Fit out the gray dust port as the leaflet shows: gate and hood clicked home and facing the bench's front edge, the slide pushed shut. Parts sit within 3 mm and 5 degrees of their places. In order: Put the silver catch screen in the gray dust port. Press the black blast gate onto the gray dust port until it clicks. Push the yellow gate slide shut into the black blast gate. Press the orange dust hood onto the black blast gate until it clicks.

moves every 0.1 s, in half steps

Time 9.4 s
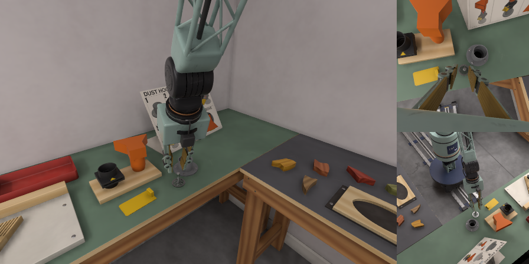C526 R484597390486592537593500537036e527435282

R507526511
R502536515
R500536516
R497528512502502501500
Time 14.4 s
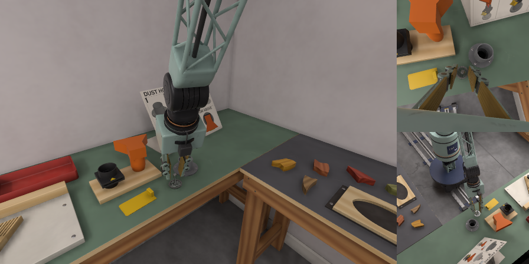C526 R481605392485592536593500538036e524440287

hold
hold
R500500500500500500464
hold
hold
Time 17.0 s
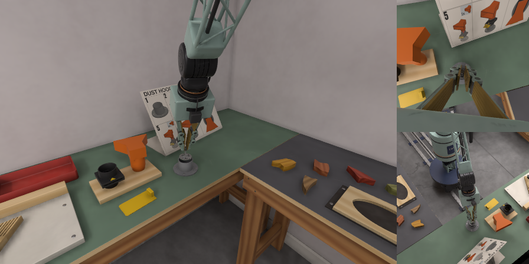C526 R489592416487592536595501532011e530445294

R500512500
R500526500
R500534500
R500534500503500499500
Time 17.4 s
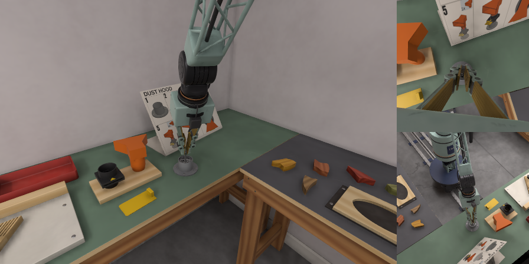C526 R489597416487592536595501532011e529447296

R501534498
R500530500
R500514500
hold
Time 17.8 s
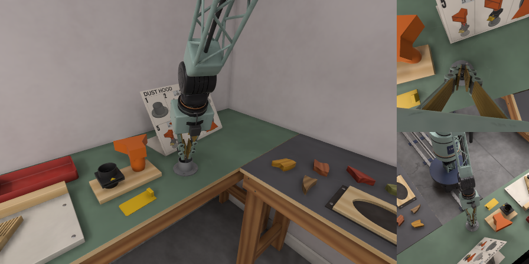C526 R489602416487592537595500532011e529449298

R500500500
hold
R500500500500500500518
hold
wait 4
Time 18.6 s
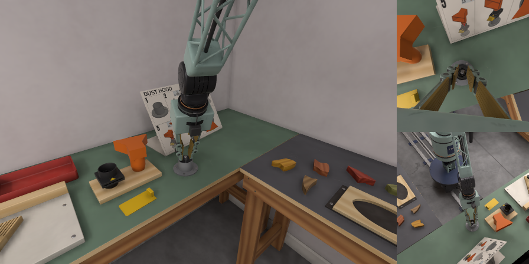C526 R489602416487592537595500532029e529449298

hold
hold
R501484494500500500540
R502466485500500500540
R495442469500498500540
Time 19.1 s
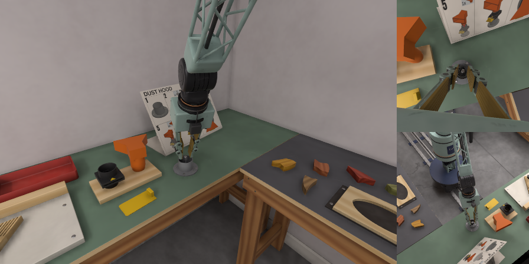C526 R490598414487592537595500532030e529446296

R482434459500496500540
R453438451500488500540
R426458444498482499537
R408484447498480499500
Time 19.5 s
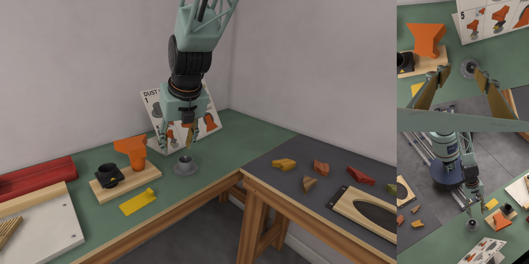C526 R480586404484592537592500540084e527437285

R402498450499480502500
R397510454501480503500
R397510454501478503500
R397510454501478503500
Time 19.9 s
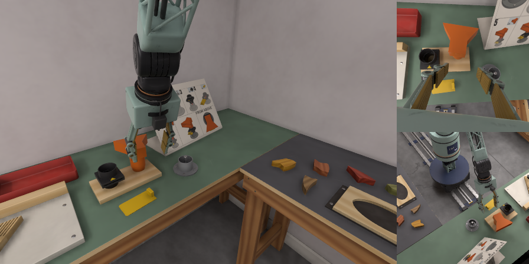C526 R458587392479591535585499553092e518436280

R400510456502478504500
R405510457501480505500
R416508461500484504500
R433506472501490503500
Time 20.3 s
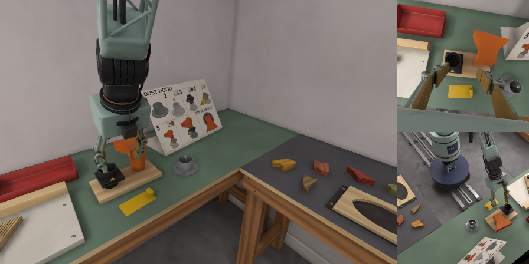C526 R438589383473590533577499564092e509438277

R455504482
R477502491
hold
hold
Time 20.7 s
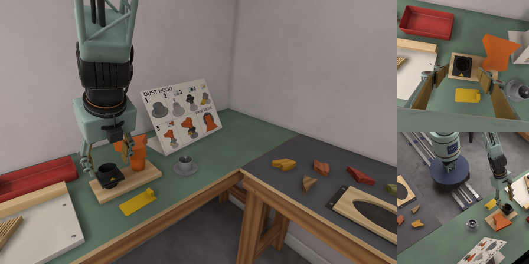C526 R432589380472590533576499565092e506438276

hold
R498510503
R493520508
R488534512
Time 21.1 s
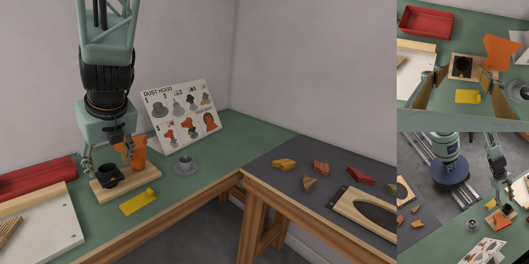C526 R431591381472590533576500565092e505440277

R487540513
R486544515
R486542515
R489536514
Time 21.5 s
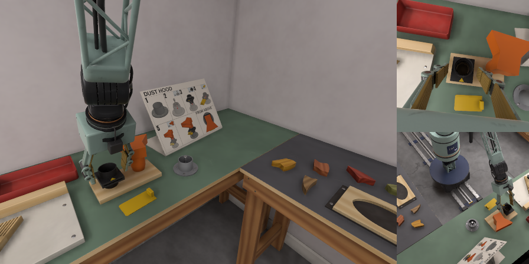C526 R428601384472590533576500565092e501447282

R492524509
R495512504
hold
hold
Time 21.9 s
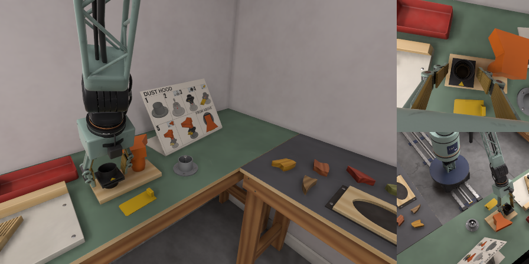C526 R427604385472590533576500565092e500449284

R501500498499500502460
R500500500499500502460
R502500501500500500460
R500500500500500500460
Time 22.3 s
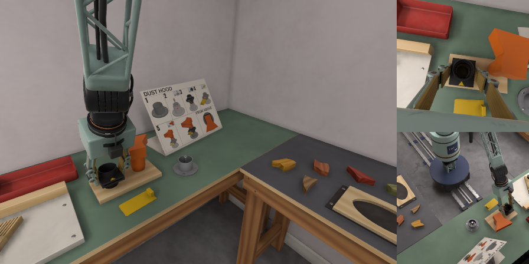C526 R427604385471590533576500565071e500449285

R500500500500500500490
R500500500500500500490
R500500500500500500490
hold
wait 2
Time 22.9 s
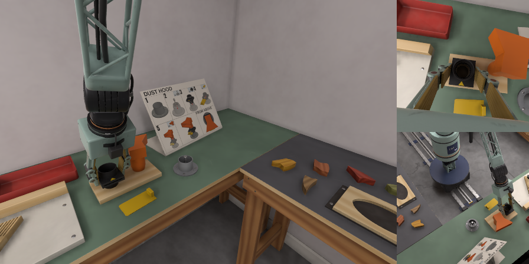C526 R427604385471590533576500565071e500449285

hold
R500484500
R500466500
R503450499
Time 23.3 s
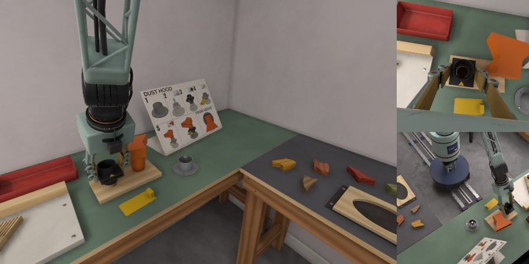C526 R427599385471590533576500565071e501447283

R508444498
R529436490
R553430481
R580450476
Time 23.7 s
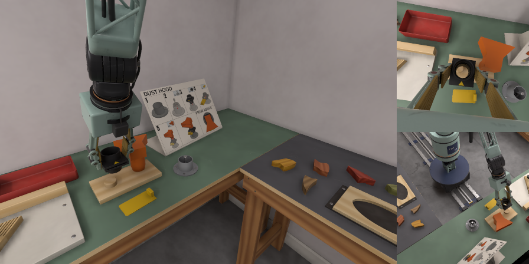C526 R436585382471590534576500565071e508438276

R596480476
R603498496498502499500
R604500518
R598502542
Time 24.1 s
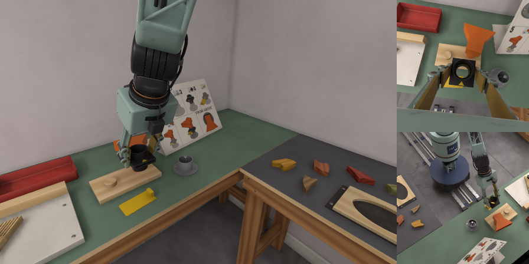C526 R458584384471589534576501565071e521431274

R591502559
R583502571
R580502576501502498500
R577502579501504498500
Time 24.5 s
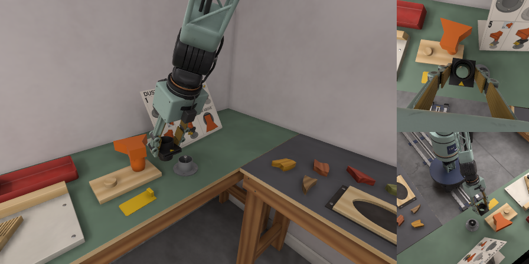C526 R476584400471590532576501565071e530435283

R572506578
R566524570
R555544556
R532550533
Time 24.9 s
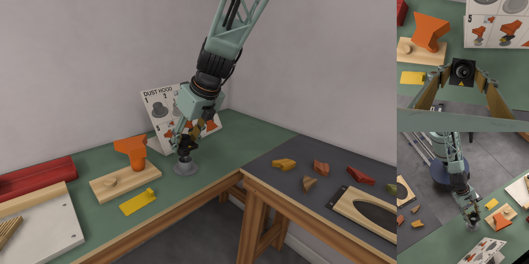C526 R489591414471591531576502564071e537443295

R512542514
R501524503
hold
hold
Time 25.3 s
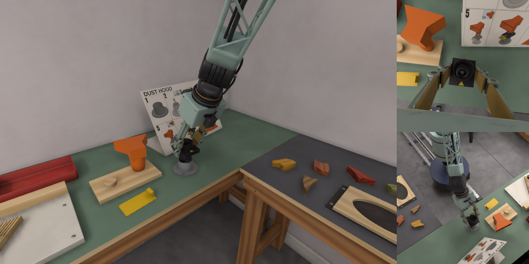C526 R490595415472590533577500564071e537446298

hold
R500512500
R500522500
R500528500
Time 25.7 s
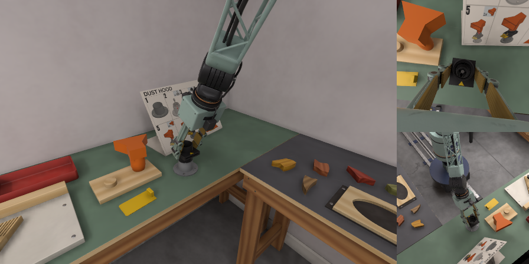C526 R490598415472590533577500564071e537447299

R501524498
R500522500
R500518500
R500522500
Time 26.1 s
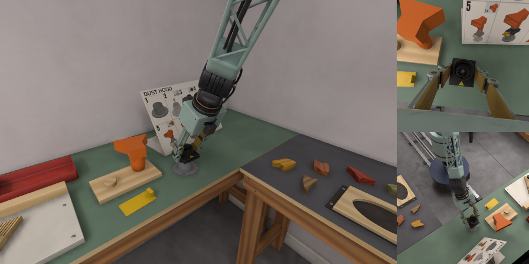C526 R490601415471590534577500564071e536448300

R500526500
R500528500
R500524500
R500516500
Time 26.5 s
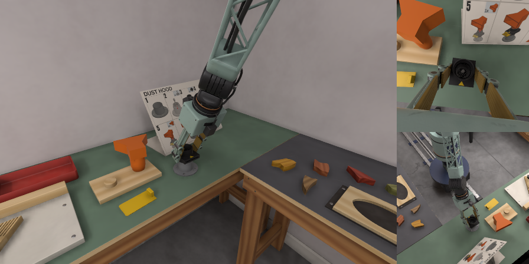C526 R490601415472590534577500564071e536448300

R500508500
R500500500
R500494500
hold
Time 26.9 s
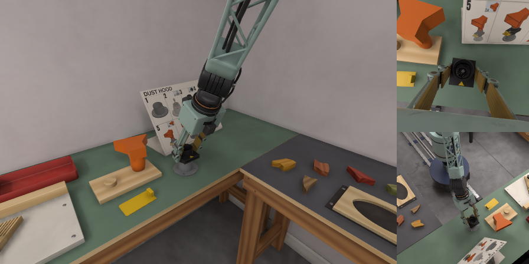C526 R490601415472590533577500564071e536448300

hold
R500500500
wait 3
R500500500502500501518
hold
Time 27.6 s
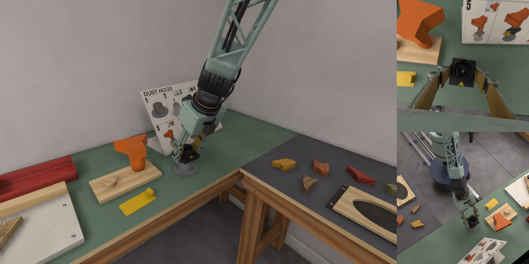C526 R490601415472590533577500564071e536449300

hold
R500500500500500500500
hold
R500500500
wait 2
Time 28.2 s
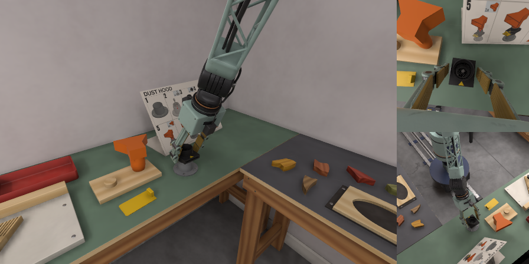C526 R490601415472590533577500564089e536448300

R504482493
R509462485
R513438475500498500500
R511432467499492497500
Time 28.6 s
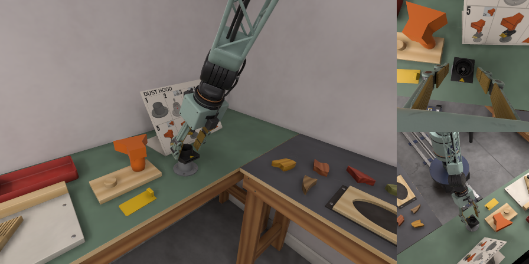C526 R492593412472590534577500564089e538443295

R495440457496472491500
R476460455493450484500
R464482460491440483500
R460488462492440486500
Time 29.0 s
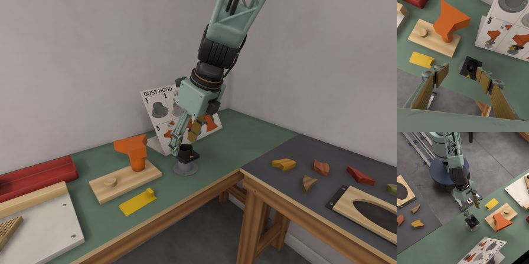C526 R488583403472593523552495585089e538438289

R458496465492440490500
R458502465491438492500
R458512465491438495500
R460522466491438499500
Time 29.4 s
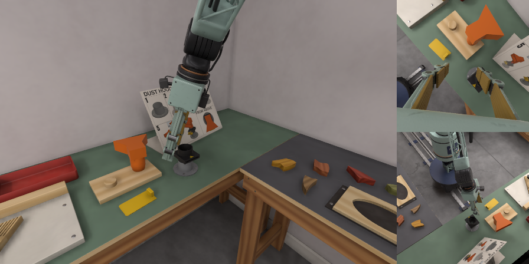C526 R479583395472596506509497600089e533442293

R463528468492438502500
R466536471492440505500
R469540474491440507500
R474544477492440509500
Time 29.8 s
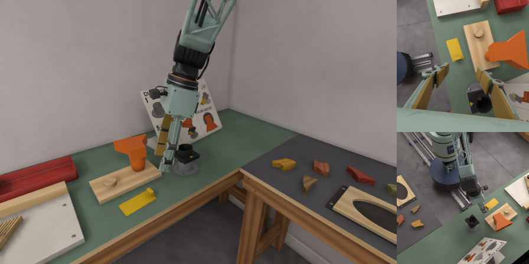C526 R472590388473595488463501593089e528451300

R476546478493444512500
R479546480493452512500
R483542485494468510500
R488536488496482507500
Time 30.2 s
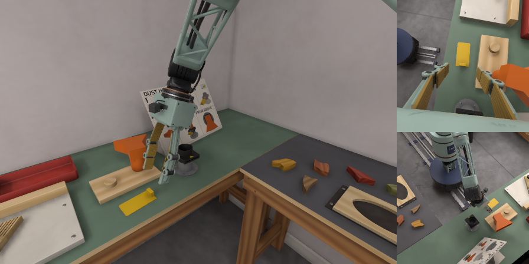C526 R467600384473593474432501573089e524463309

R495520492
hold
hold
hold
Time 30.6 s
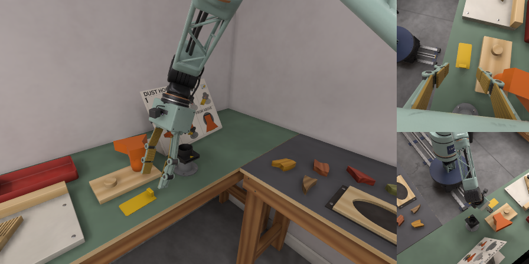C526 R467602383472592472430500571089e523465310

R498512496502500501460
R492522493502500501460
R490534489500500500460
R488538488500500500464
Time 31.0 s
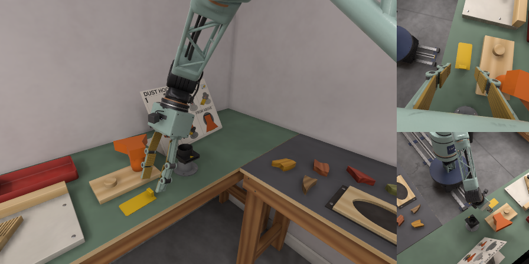C526 R465607381472592473430500571071e522466311

R490536489
R491526492
R496514495
hold
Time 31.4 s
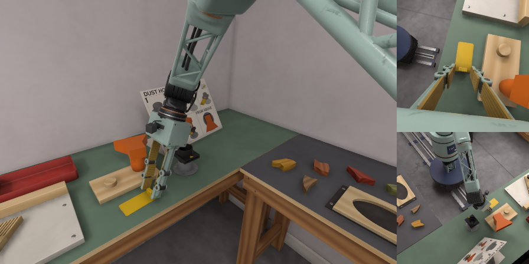C526 R464613380472592472430500571048e520468312

hold
hold
R500500500500500500460
R500500500500500500460
R500500500500500500460
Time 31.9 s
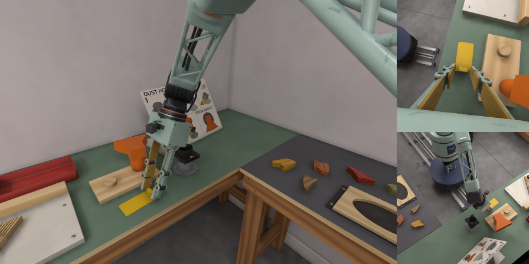C526 R464613380472592473430500571043e520468311

hold
R500500500500500500463
hold
hold
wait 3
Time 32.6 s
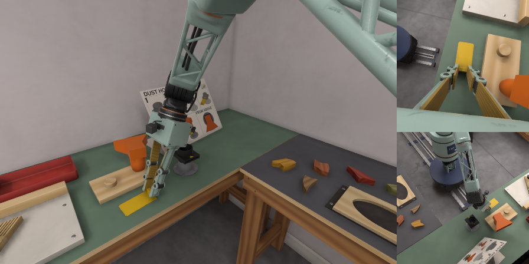C526 R464613380472592473430500571027e520468311

R500482500
R502460501501504498500
R510434499501520494500
R520424498502536489500
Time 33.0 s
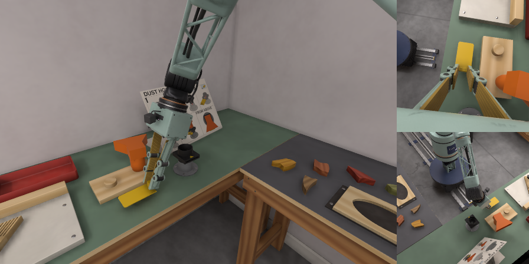C526 R465603380472593476438501579027e522462307

R538426499503552488500
R554442500503560488500
R567460498504564489500
R575474499505564491500
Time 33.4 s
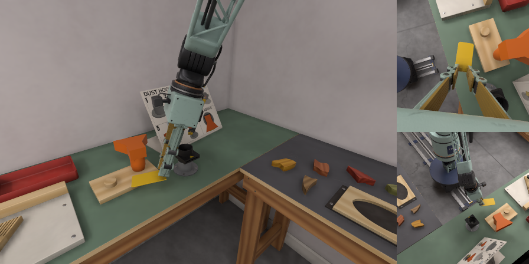C526 R478591380471596493481501598027e530445295

R578488498504564493500
R580496499505564496500
R580498499505564499500
R581498497504564500500
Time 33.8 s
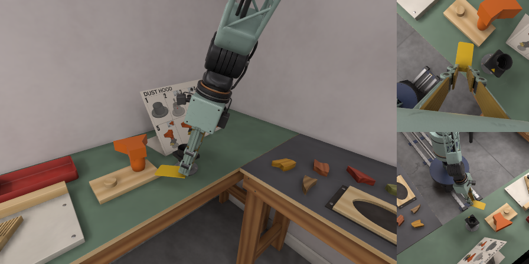C526 R495590380472595511531498595027e540434285

R581500497504564505500
R579504501505562508500
R579510508507558509500
R570520519505550508500
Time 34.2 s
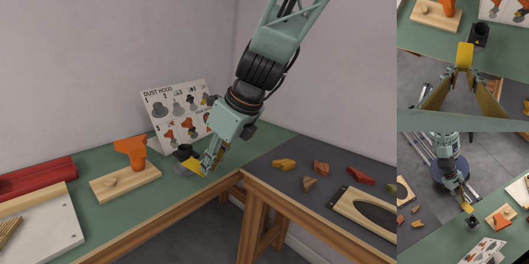C526 R513592381473592528570499571027e549428279

R537528524501530505500
R501530526
R488518516
hold
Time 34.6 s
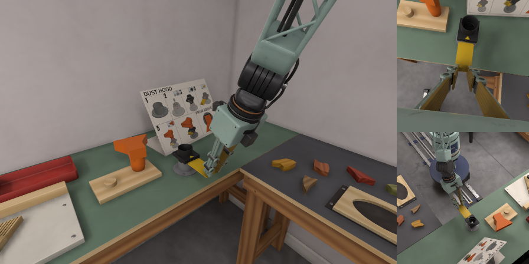C526 R514596386475592529576500565027e549431283

R500498500
R500500500502500501500
hold
hold
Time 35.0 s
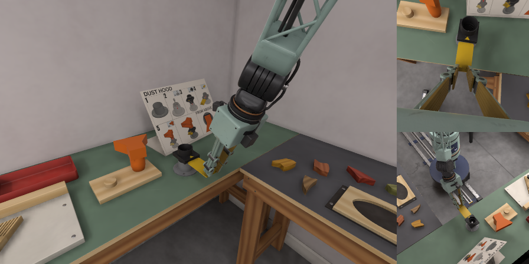C526 R514596385474592530576500565027e549430283

R498500503
R496500507
R495500509
R495498509
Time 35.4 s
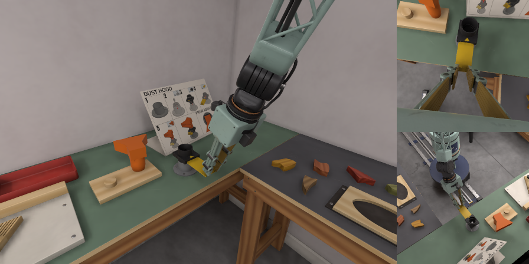C526 R514596387474592530576500565027e549431283

R497498505
hold
hold
hold
